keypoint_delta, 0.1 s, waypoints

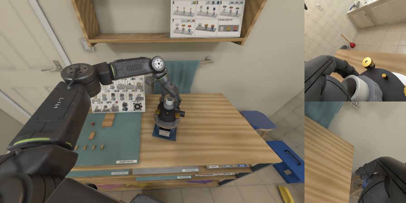R 477 233 146, 0 100 0, 31 0 95, 81, tips 13 -10 103, 18 89 104, 3 90 105, -11 90 102, -24 88 86. L 91 365 396, -1 100 0, -86 0 50, 63, tips 13 -1 104, 20 -76 106, 5 -77 105, -8 -34 51, -18 -33 46. Base. Head 18 42. Camera 615, 0 67 74, 100 0 0

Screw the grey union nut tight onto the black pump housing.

R499500500501500499501499499 L498499500496500443508500554t500500500i499500500m500500500r500500501l501500503 B500500500 E499501
